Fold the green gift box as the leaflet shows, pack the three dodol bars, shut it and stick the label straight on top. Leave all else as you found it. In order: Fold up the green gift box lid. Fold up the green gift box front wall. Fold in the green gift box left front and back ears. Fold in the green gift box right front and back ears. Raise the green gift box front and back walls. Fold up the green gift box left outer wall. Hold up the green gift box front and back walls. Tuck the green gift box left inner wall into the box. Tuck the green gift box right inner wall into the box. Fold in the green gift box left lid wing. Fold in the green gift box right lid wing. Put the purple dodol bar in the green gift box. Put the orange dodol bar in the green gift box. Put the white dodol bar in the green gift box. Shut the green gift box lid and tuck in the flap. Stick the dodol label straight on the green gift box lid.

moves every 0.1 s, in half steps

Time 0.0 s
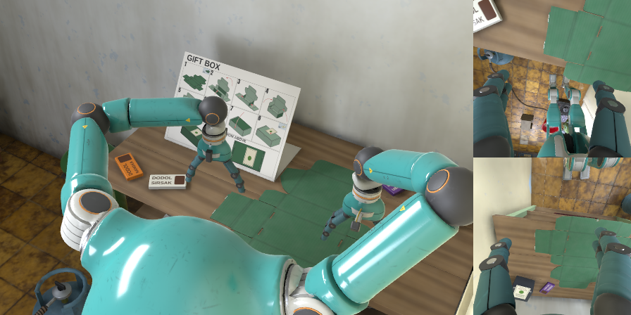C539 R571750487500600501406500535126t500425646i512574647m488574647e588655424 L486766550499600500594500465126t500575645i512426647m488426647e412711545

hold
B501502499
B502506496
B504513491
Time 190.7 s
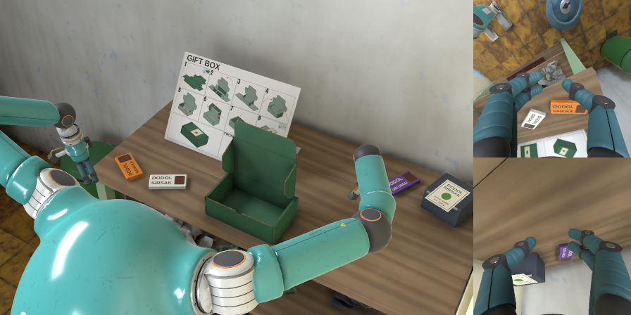C539 R602792563530591530442493581050t500466646i512533647m488532646e572727472 L389792584513599504457502590030t500524645i512477647m488477647e333699537

Le494504495
hold
hold
hold
B501500500
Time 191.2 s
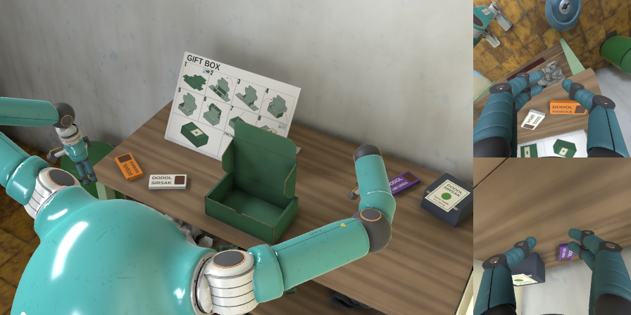C539 R602792563530591530442493581050t500466646i512533647m488532646e572727472 L389792584513599504457502590030t500524645i512477647m488477647e333699537

B509499500
L500500500 B523497500
L502502504500500500500 B538494501
R506508505498500500500 B549493501
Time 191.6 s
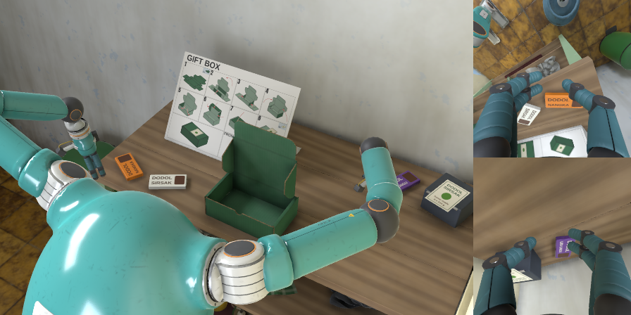C539 R609791572530590530442493581050t500466646i512533647m488532646e577727479 L396792593514599505457501590030t500524645i512477647m488477647e338699544

B553492501
B551492500
B543494500
B531496500
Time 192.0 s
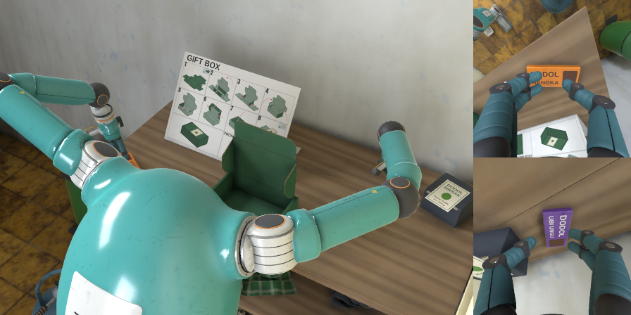C539 R623792589530591529442493581050t500466646i512533647m488532646e591727496 L410792610513599504457502590030t500524645i512477647m488477647e352699561

B515498501
L496498496
hold
hold
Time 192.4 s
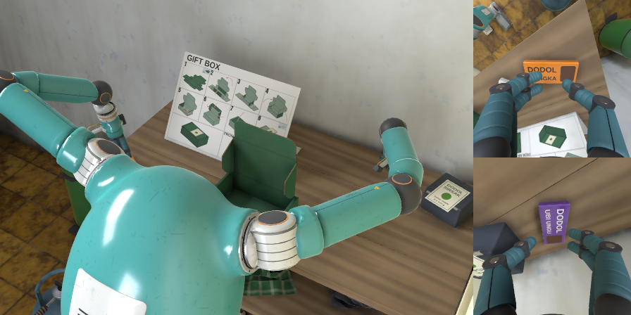C539 R623791590531591529442493581050t500466646i512533647m488532646e594727500 L410792611513599505456501590030t500524645i512477647m488477647e355699564

hold
hold
hold
hold
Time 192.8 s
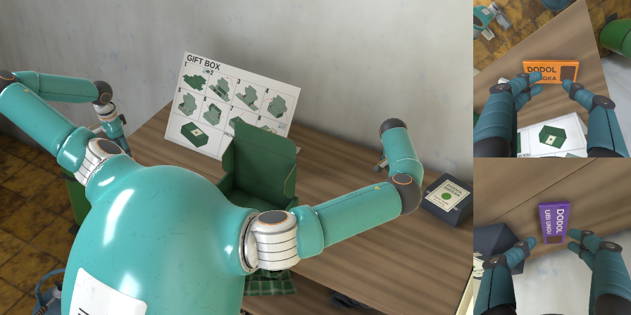C539 R623792590531591529442493581050t500466646i512533647m488532646e594727499 L411792611513599505456502590030t500524645i512477647m488477647e355699564

hold
hold
R500502504t500494500i500506500m500506500 L502500502t500506500i500494500m500494500
R497502506502500500500t500486500i500514500m500514500 L504500502t500514500i500486500m500485500
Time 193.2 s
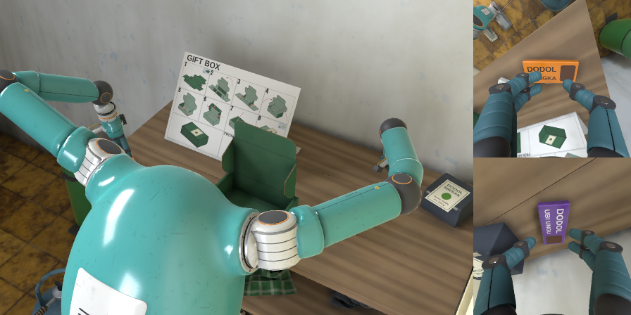C539 R623792591531591529442493581055t500463646i512535647m488535646e594727500 L411792611513599505456502590035t500527645i512474647m488475647e355699564

R497502506t500487500 Lt500522500i500478500m500478500
Rm500509500 Lt500526500i500474500m500473500
Lt500528500i500472500m500472500
Lt500528500i500472500m500472500
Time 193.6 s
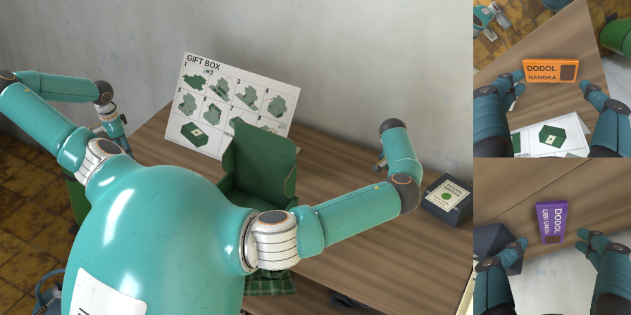C539 R623792591530590530442493581077t500453646i512546647m488546646e594728500 L411792612513599505456502590096t500558646i512444648m488444648e355699564

Lt500522499i500479498m500479498
Lt500515498i500485498m500485498
Li500492498m500492498
Lt500504499m500495499
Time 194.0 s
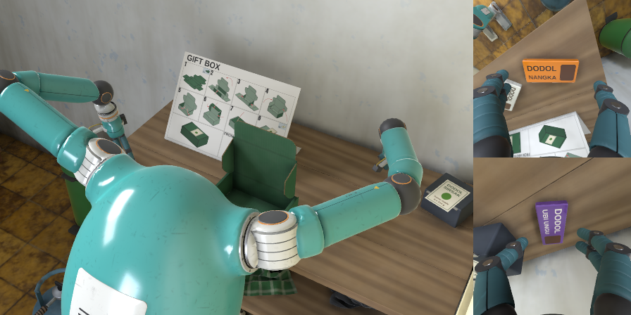C539 R623792591530590530442493581077t500452646i512546647m488546646e594728500 L411792612513599505456502590126t500576645i512425646m488425646e355699564

hold
hold
hold
L498498500
hold
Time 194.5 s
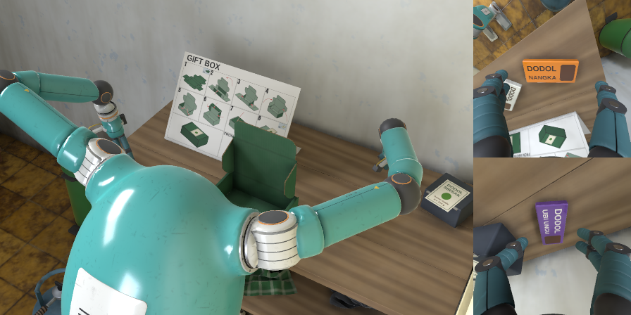C539 R623792591530590530442493581077t500452646i512546647m488546646e594728500 L411792612513599505456502590126t500578644i512424645m488423645e355699564

hold
hold
R508516505t500502500i500499500m500498500 L506520499500496500500t500495502i500501500m500502501
R515534512t500507500i500495500m500495500 L510538497500494500500t500491503i500503501m500505502
R517542514t500503500i500499500m500498500 L510544499500494500500t500496501i500501500m500502500
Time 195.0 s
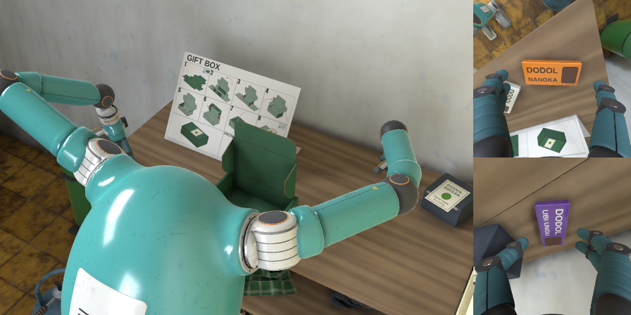C539 R625796592530590530442493581074t500454646i512545647m488545646e592730502 L412796611513599505454502589126t500574646i512425646m488425646e356701566

R515536514500498500500t500508500i500494500m500494500 L510540501500494500500t500501500i500501501m500502501
R511528509t500499500i500499500m500501500 L508532499500496500500t500503499
R507522509t500498500m500501500 L504524500
R507520507i500501500 L502522502
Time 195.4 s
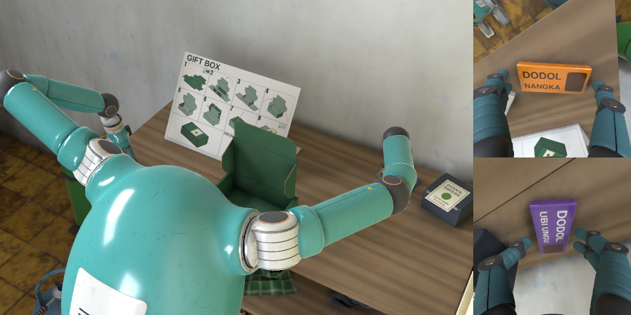C539 R627802595530590530441493581068t500457646i512542647m488542646e590734506 L414803611513599505452502588126t500575646i512426646m488426647e357703570

R506518505 L502520502
R504510502i500501500 L502512500
R502510502
Li500501500
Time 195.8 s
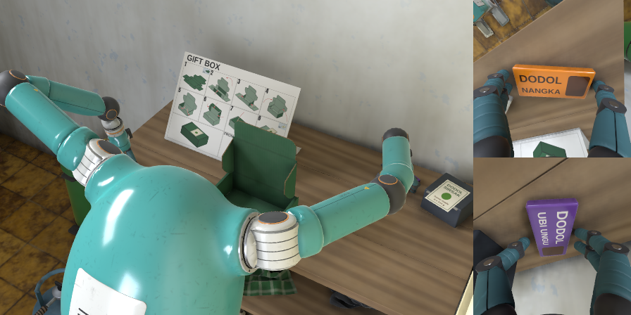C539 R628804595531590530441493581071t500455645i512543647m488543646e588736508 L414805611513599505452502588126t500575645i512426647m488427647e358704571

hold
Rt500504500i500496500m500496500 Lt500495500i500505500m500504500
R502506500t500505500i500495500m500495500 Lt500494500i500506500
R502504500m500495500 Lm500504499
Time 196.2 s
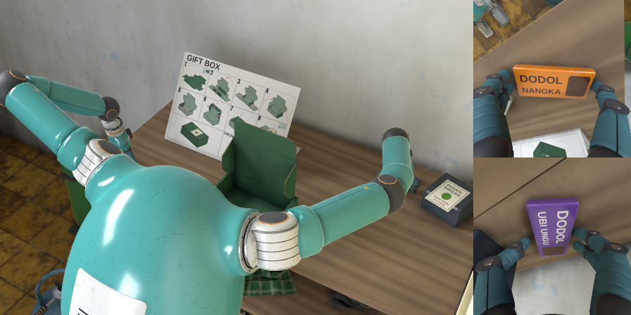C539 R628804595531590529441494581067t500457645i512541647m488540646e588736508 L414806611513599505452502588125t500572645i512428646m488431647e358704571

Rt500505500i500495500m500495500 Lt500494501i500507501m500504500
Rt500505500i500495500m500495500 Li500508501m500504500
Rt500505500i500495500m500495500 Lt500495501m500505500
Rt500505500i500495500m500495500 Li500508501
